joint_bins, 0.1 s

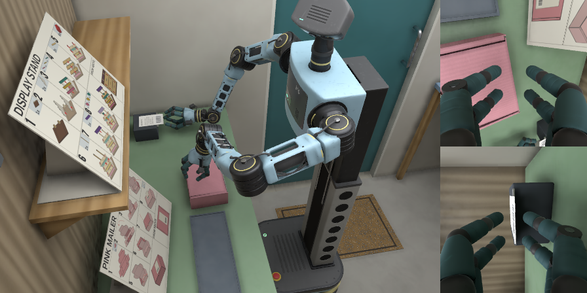R joints 45 50 -108 64 -58 -61 -19, 577 -427 900, 98 -19 -10, -10 2 -100, 24, tips 19 -20 131, 19 20 131, -19 20 131, -19 -20 131. L joints 80 18 -104 96 57 -70 -100, 497 8 977, 34 -5 -94, 93 -13 34, 30, tips 18 23 131, 19 -23 131, -19 -23 131, -19 23 131. Torso joints 843. Base. Camera 515 973 2068, -9 -70 -70, -99 15 -2

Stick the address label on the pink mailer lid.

128 124 128 120 125 131 133 36 128 130 128 128 126 128 128 126 128 128 130 128 128 128 128 128 128 128 128 69 128 128 128 128 128 128 128 128 128 128 128 128 128 128 128 128
